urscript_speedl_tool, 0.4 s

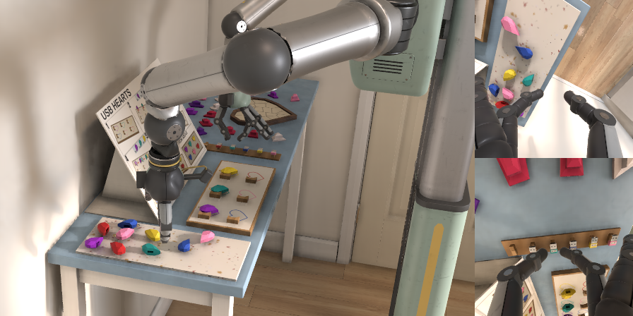R 32 821 1816, 3 99 -15, 97 -7 -23, 19, tips 0 -19 145, 23 103 129, 0 17 147, -23 101 131. L -112 752 1192, -1 100 5, 18 5 -98, 33, tips 0 26 145, 23 -102 129, 0 -25 146, -23 -103 129. Base. Camera 1669, 2 44 90, 100 -5 0

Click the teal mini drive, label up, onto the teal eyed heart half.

speedl(in_tool([0.004, -0.002, 0.051, 0.01, 0.00, -0.01]), a=5) # right
rq_move(217) # right
set_thumb([0.000, 0.000, 0.000]) # right
set_index([0.000, 0.000, 0.000]) # right
set_middle([0.000, 0.000, 0.000]) # right
set_ring([0.000, 0.000, 0.000]) # right
speedl(in_tool([0.000, 0.000, 0.000, 0.00, 0.00, 0.00]), a=5) # left
rq_move(190) # left
set_thumb([0.000, 0.000, 0.000]) # left
set_index([0.000, 0.000, 0.000]) # left
set_middle([0.000, 0.000, 0.000]) # left
set_ring([0.000, 0.000, 0.000]) # left
set_base([0.000, 0.000, 0.000])
